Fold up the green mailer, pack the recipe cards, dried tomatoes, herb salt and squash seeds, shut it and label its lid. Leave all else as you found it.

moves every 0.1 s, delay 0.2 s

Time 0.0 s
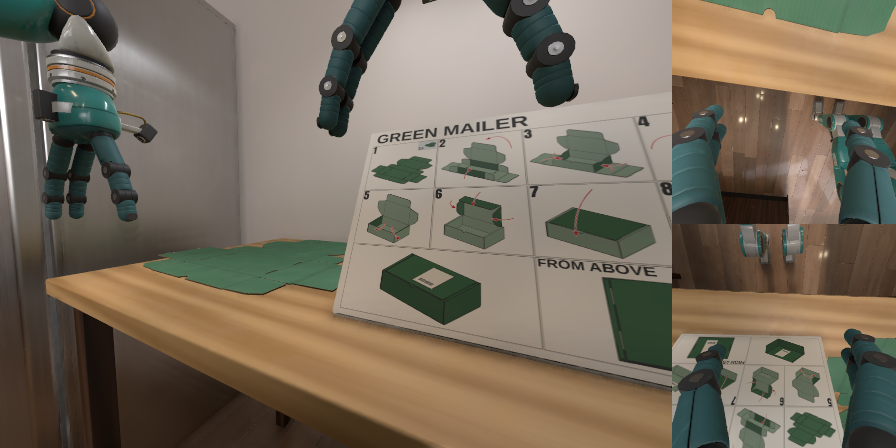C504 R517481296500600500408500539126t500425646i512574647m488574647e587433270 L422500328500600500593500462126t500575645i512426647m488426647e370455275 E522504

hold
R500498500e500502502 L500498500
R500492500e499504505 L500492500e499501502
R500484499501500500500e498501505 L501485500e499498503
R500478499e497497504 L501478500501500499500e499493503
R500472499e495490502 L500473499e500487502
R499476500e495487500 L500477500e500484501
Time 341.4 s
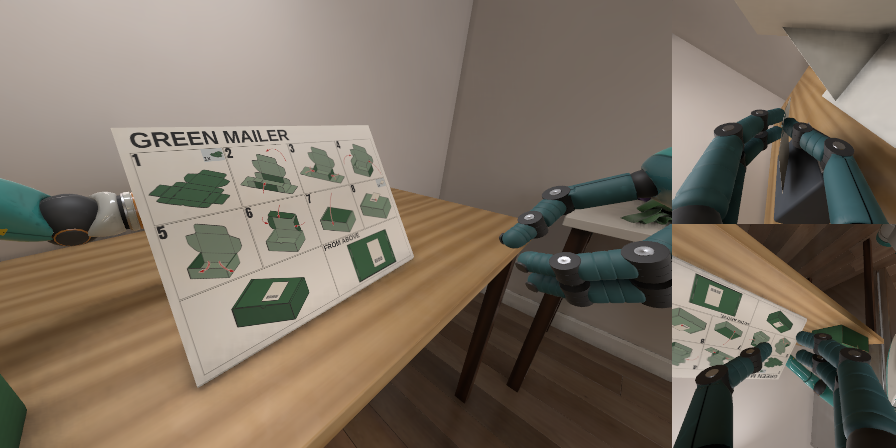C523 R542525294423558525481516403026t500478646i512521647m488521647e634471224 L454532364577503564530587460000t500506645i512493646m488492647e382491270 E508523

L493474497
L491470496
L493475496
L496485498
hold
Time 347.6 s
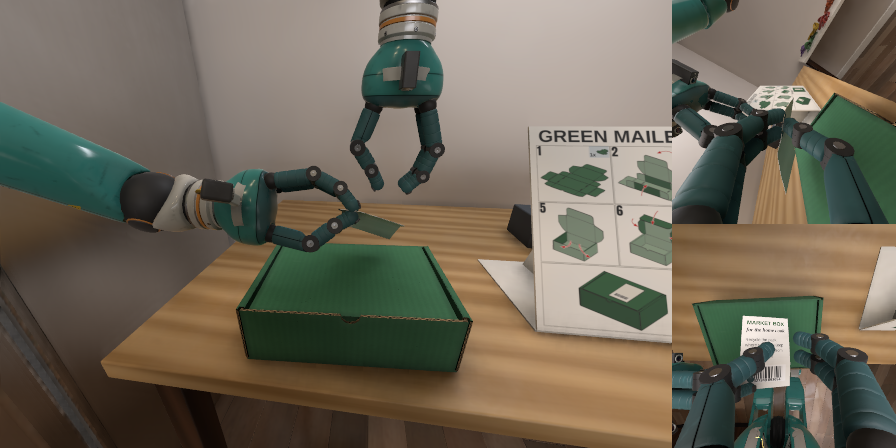C522 R519519330500600500600500493020t500481646i512518647m488518646e573460278 L503524316600502493494588453000t500506645i512494646m488492647e397479284 E508523

R490530500 L501517499
R497522498 L500514499
R500511499 L500507499
R500504500 L500503500
hold
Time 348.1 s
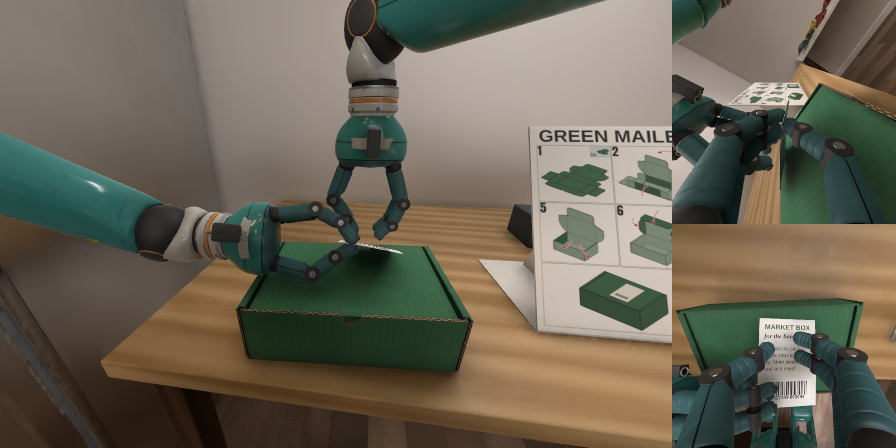C523 R512536331500600500600500493020t500481646i512518647m488518646e566469280 L503534317600502493495588453000t500506645i512494646m488492647e400486285 E508523

hold
L500501498500498500500
R500501499 L501501497500496500500
R500502499 L500501497500495500500
R500503500 L500501498500496500500
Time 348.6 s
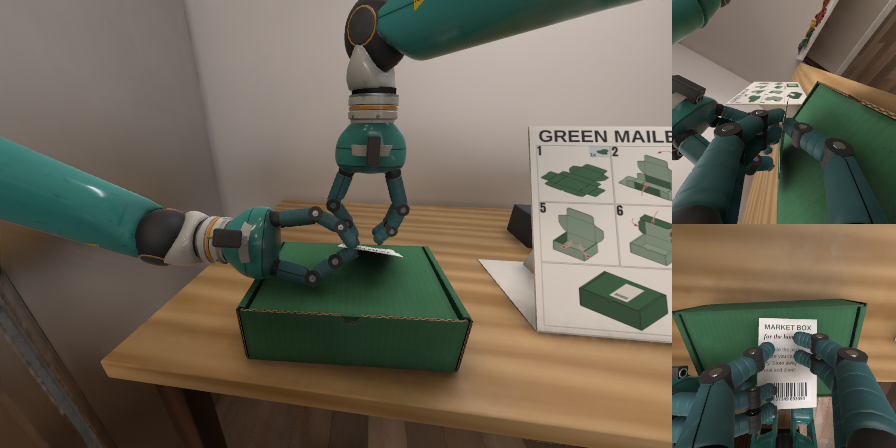C523 R512537331500600500600500494020t500481646i512518647m488518646e566469280 L503535316600502494495588453000t500506645i512494646m488492647e399487284 E508523

R500506500
R500508499 L500500500
R500509499
R500508499
R500507499
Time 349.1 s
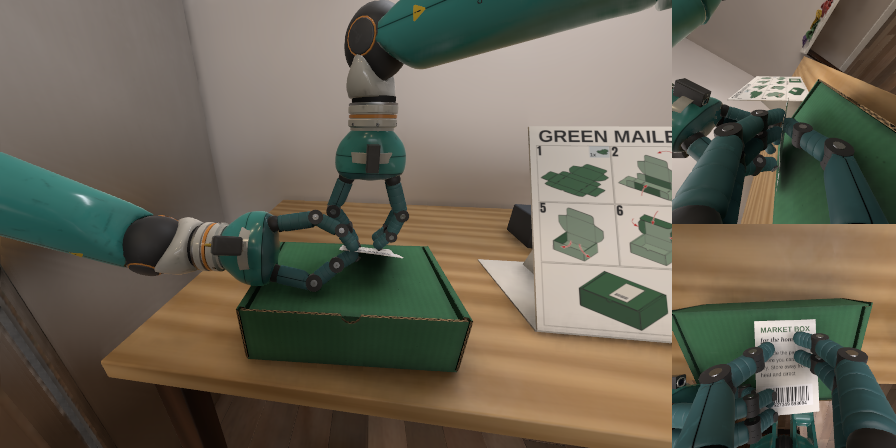C523 R512540330500600500600500493020t500481646i512518647m488518646e567471280 L503535315600502499497588453000t500506645i512494646m488492647e397488283 E508523

R500506500
R500506500
R500505500
hold
R500502500t500499500
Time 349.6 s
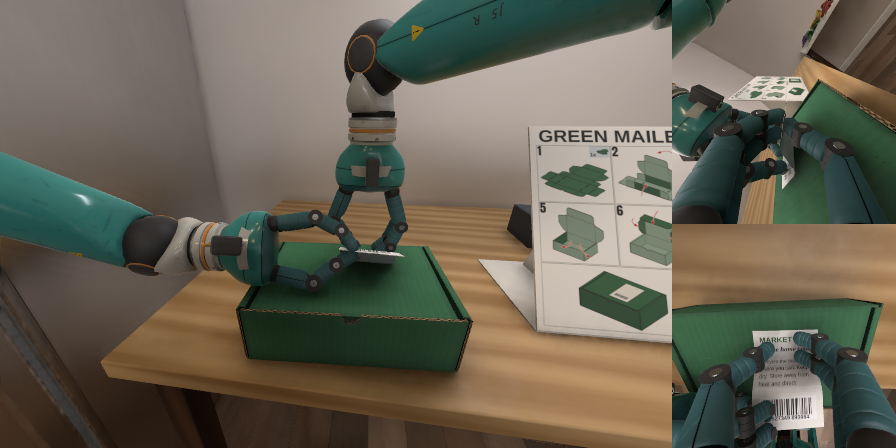C523 R512543330500600500600500494020t500481646i512518647m488518646e566473280 L503535315600502499497588453000t500506645i512493646m488492647e397488283 E508523

hold
hold
R500504500t500498500 Lt500497499i500503499m500503499
R500505500 L501499500t500501500i500501500m500501500
R501505500500500501500t500498501 Lt500502500i500499500m500498500
